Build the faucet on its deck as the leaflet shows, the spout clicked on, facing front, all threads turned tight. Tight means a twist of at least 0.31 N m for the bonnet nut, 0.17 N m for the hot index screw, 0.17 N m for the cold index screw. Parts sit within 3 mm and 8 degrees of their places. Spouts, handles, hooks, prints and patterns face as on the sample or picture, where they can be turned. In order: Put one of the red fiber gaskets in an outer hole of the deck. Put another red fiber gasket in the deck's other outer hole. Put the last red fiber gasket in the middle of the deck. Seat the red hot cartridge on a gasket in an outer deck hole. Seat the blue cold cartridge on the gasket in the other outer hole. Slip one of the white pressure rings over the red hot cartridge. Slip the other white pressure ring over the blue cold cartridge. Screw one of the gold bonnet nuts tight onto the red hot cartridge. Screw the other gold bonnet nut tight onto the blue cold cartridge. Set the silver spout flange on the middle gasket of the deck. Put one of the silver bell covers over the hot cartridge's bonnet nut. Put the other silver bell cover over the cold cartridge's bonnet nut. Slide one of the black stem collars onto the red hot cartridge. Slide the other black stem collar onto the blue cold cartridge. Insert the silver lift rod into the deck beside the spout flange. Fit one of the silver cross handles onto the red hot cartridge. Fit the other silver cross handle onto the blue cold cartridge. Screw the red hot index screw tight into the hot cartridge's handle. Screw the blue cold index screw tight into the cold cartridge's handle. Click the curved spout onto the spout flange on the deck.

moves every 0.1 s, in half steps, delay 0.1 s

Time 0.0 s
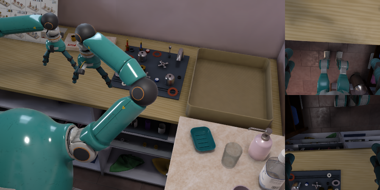C546 R452717475500600500403500524127t500425646i512574647m488574647e503679425 L406738527501600500597499477126t500575645i512426647m488426647e333691517

hold
R500494500e493488491 L500494500e500504504
R499482497e483466473 L500482500e503508510
R499466497503500499500e473444461 L501466498e504500512
R499454497e465432458 L499452497503500499500e505490509
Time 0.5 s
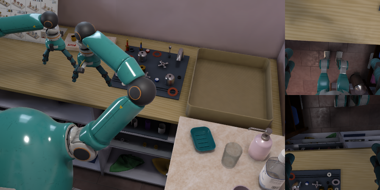C546 R452713474500600500403500524127t500425646i512574647m488574647e500672420 L406734527501600500597499477126t500575645i512426647m488426647e334691518

R501446498e462430461 L501444498e507482505
R501452498e467436469 L500452500e508478501
R500456500e474442474 L500456500e505474498
R500460500e482448482 L500460500e505472498
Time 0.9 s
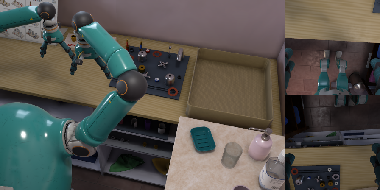C546 R452702474500600500403500524127t500425646i512574647m488574647e493658413 L406723527501600501597499477126t500575645i512426647m488426647e335686519

R500460500e489452489 L501460498e504470495
R500462500e496454494 L500462500e504470495
R499462502e497454497 L500462500e504472495
R501468503e499454497 L502470501e504476495
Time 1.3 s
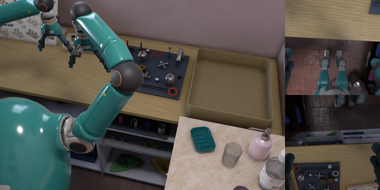C546 R452693474500600500403500524127t500425646i512574647m488574647e491648412 L406714527501600501597499477126t500575645i512426647m488426647e336680517

R502482505e500460500 L501486503497500501500e503484497
R502498505497500501500 L500502504e500502500
hold
hold
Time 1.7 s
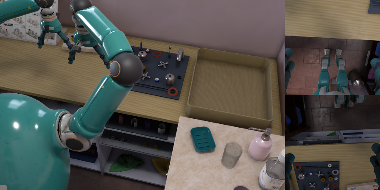C546 R452692475500600499403500524127t500425646i512574647m488574647e491643412 L406713527500600499597500477126t500575645i512426647m488426647e337679517

hold
hold
hold
hold
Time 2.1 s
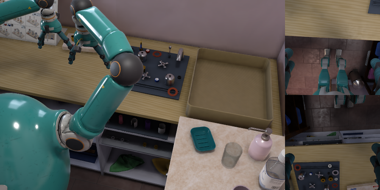C546 R452691475500600499403500524127t500425646i512574647m488574647e491643412 L406713527500600500597499477126t500575645i512426647m488426647e337679517

hold
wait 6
R512522496500504500500e527518502 Lt500494500i500506500m500506500
R528548490500510500500e548534500 Lt500488500i500512500m500512500
R553576483500518500500e564548487 Lt500488500i500512500m500512500
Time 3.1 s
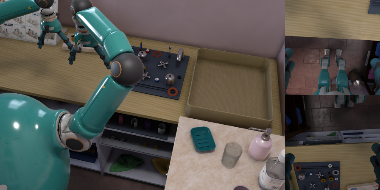C546 R454695474500600499404500526127t500425646i512574647m488574647e496646412 L406712527501600500597499477125t500572646i512430647m488430647e337679517

R572596478502524501500e577564475 Lt500490500i500511500m500511500
R588606471502528501500e588586469 Lt500493500i500511500m500511500
R597604469500532500500e596616470 Lt500495500i500511500m500511500
R598588467498532499500 Lt500495500i500511500m500511500
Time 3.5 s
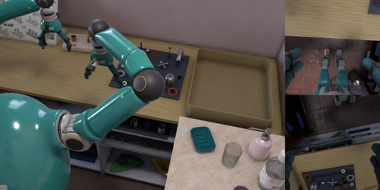C546 R470715469499600500410499544127t500425646i512574647m488574647e515665406 L406712527501600500597499477098t500559646i512444647m488444647e337679517

R593568467498530499500e585670483 Lt500494500i500511500m500511500
R586546470501530498500e557660487 Lt500493500i500511500m500511500
R580530472499528497500e531622478 Lt500492500i500511500m500511500
R563514478499520497500e510566476 Lt500491500i500505500m500505500
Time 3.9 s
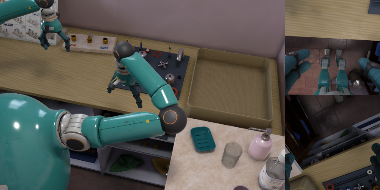C546 R489729462499600501422499563127t500425646i512574647m488574647e528699403 L406712527500600500597500477078t500552646i512457647m488457647e337679517

R543504485498514499500e502526475 Lt500491500i500505500m500505500
R521498491e499504487 Lt500491500i500504500m500504500
R508498497 Lt500491500
Lt500495499i500507499m500507499
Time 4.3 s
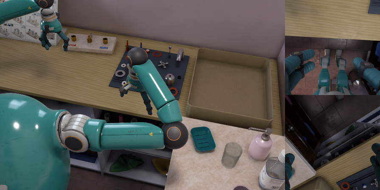C546 R497730459499600500428499569127t500425646i512574647m488574647e529703399 L406712527500600500597500477061t500542646i512463647m488463647e337678517

Li500501500m500501500
Lt500498500
Li500498500m500498500 B504497492
B510492478
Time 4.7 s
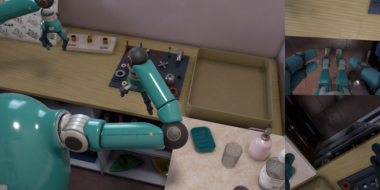C546 R497730459499600500428500569127t500425646i512574647m488574647e529702399 L406712527500600500597500477055t500537645i512466647m488466647e338679518

B517486462
B523481448
B528477438
B530474432
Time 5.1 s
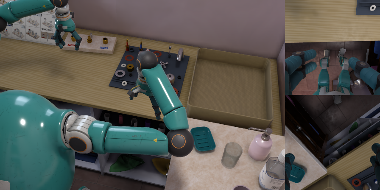C546 R511730451499600500437500578127t500425646i512574647m488574647e536703385 L429712530501600500593499464054t500536646i512465647m488465647e364679531

B530474432
B528476436
B524479444
B519484455
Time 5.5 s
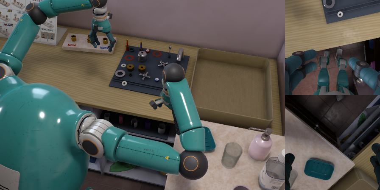C546 R531730435499600500454499589127t500425646i512574647m488574647e542703365 L467713528500600500585500447054t500536646i512465647m488465647e402679542

B513489470
B506495486
R496498500 B505498491
B511498480
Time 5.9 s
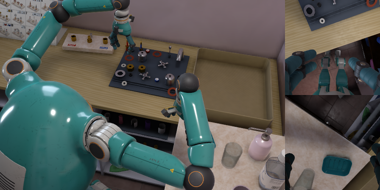C546 R538730427499600500461499592127t500425646i512574647m488574647e543702359 L481712525500600500580500440054t500536646i512465647m488465647e414679544

B521495463
B530491448
B536488438
B538487433
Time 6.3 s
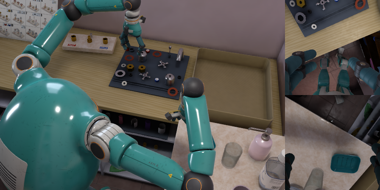C546 R545730418499600500473500596127t500425646i512574647m488574647e542702348 L501712523500600500572499431054t500536646i512465647m488465647e441679550

B538487432
B536488436
B531490445
B524493457
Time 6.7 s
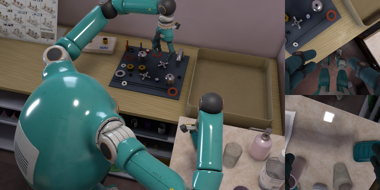C546 R556730402499600500492499600127t500425646i512574647m488574647e539703335 L533712513500600500557500418054t500536646i512465647m488465647e478679551

B515496472
hold
hold
hold
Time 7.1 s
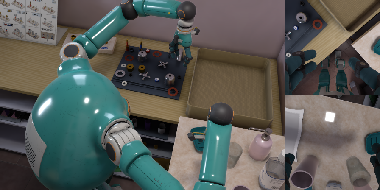C546 R559730396499600501499499600127t500425646i512574647m488574647e537702331 L544712508500600500551500414054t500536646i512465647m488465647e488679551

hold
hold
hold
hold
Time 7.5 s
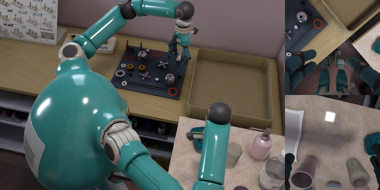C546 R558730396499600500499500600127t500425646i512574647m488574647e537702331 L543712508500600500551500414054t500536646i512465647m488465647e487679551

hold
L501504524503498499500e485486509
Re500500500 L502512548505494498500e469474518
L502538564508492497500e463486528
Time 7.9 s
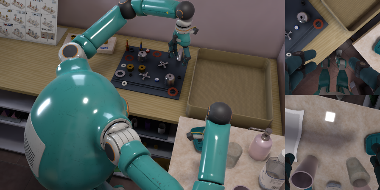C546 R558730396499600500499500600127t500425646i512574647m488574647e537702331 L543713512501600501552501415054t500536646i512465647m488465647e484676553

L501570565510492497500e473514534
L503594555510492497500
L503610540510492497500
L501620529510492496500
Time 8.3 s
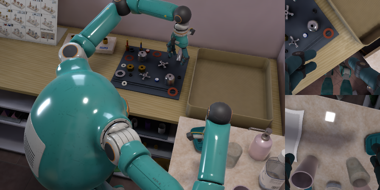C546 R558730396499600500499500600127t500425646i512574647m488574647e537702331 L544729525502600508558505418054t500536646i512465647m488465647e480682559

L501622520510490496500
L499622513509490495500
L501622507509492495500
L500616504509492495500
